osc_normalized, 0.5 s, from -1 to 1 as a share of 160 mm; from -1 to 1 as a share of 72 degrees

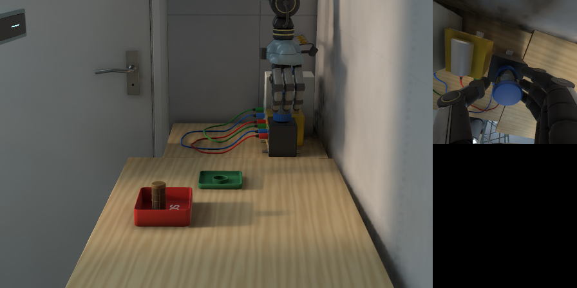R 902 262 153, 0 0 -100, 32 -95 0, 60, tips 0 -43 176, 30 40 178, 0 41 178, -30 40 178. Base. Camera 953 -1756 585, -11 96 -27, 99 12 0

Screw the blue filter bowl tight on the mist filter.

[0.000, 0.003, 0.007, 0.003, -0.005, 0.688, 0.20, 0.000, 0.000, 0.000, 0.000, 0.000, 0.000, 0.000, 0.000, 0.000, 0.000, 0.000, 0.000, 0.000, 0.000, 0.000]
